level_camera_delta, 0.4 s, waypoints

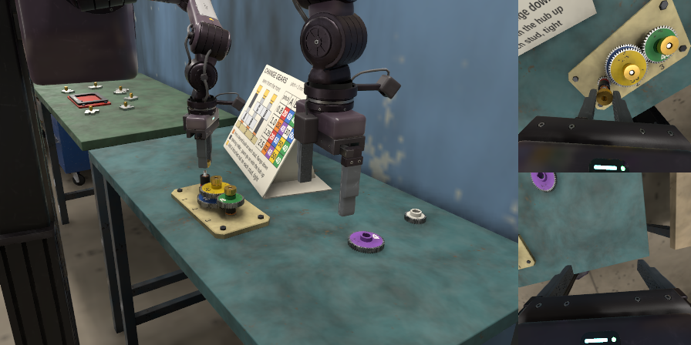R 94 273 606, 0 100 0, 38 0 -93, 110. L -131 397 1053, 0 100 0, -20 0 -98, 26. Base. Camera 1362, 0 38 93, 100 0 0

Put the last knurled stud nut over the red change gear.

R500500500 L499516501500486500474 B500500500
